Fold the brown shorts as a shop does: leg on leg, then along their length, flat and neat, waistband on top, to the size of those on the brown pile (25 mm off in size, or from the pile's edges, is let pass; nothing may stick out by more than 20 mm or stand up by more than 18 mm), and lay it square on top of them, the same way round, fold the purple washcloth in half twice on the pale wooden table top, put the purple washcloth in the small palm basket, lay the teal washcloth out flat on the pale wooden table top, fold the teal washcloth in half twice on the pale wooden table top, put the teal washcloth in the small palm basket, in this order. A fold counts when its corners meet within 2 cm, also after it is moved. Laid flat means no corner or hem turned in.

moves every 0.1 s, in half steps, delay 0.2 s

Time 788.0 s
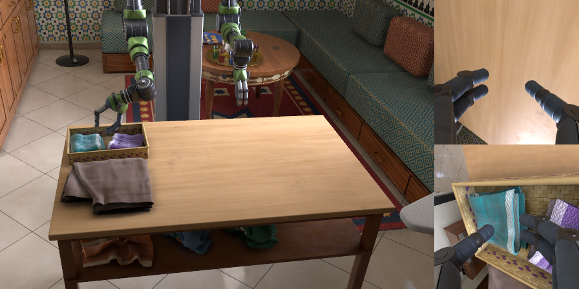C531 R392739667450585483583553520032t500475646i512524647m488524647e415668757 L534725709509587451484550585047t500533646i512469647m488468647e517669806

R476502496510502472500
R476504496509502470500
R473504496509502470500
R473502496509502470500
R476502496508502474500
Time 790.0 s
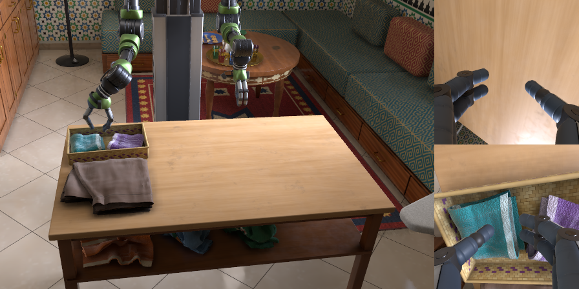C531 R388739667489599498598512519032t500475646i512524647m488524647e411668756 L534725709509587451484550585047t500533646i512469647m488468647e517669806

R536508511498508510500
R533512509499508509500
R529516508499508509500
R523518506499508509500
R520522507500506510500
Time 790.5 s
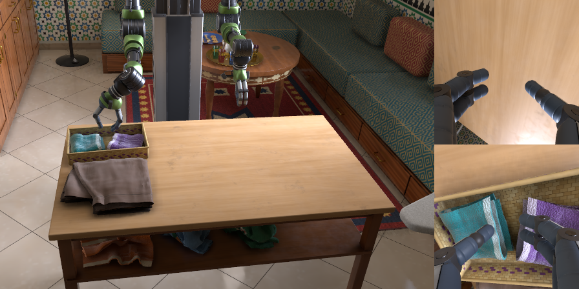C531 R397740669480598497597520513032t500475646i512524647m488524647e413668755 L534725709509587451484550585047t500533646i512469647m488468647e517669806

R515522503499506509500
R512524504499506509500
R508524503499506509500
R505524503498504506500
R503520502499504504500
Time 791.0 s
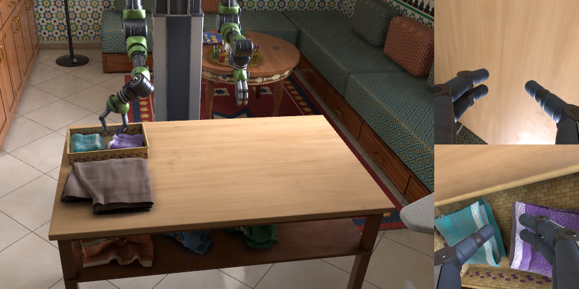C531 R401744670473596498596527507032t500475646i512524647m488524647e416667752 L534725709509587451484550585047t500533646i512469647m488468647e517669806

R500518503
R500510500500502503500
hold
R500502500
hold
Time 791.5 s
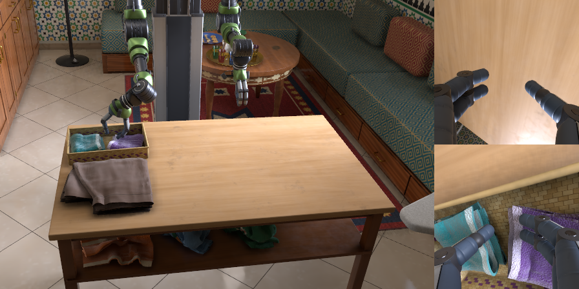C531 R401748670470595498595531505032t500475646i512524647m488524647e417666748 L534725709509587451484550585047t500533646i512469647m488468647e517669806

hold
R500502500
R498502499
R498502496
R499502494
R497502493
R497502493
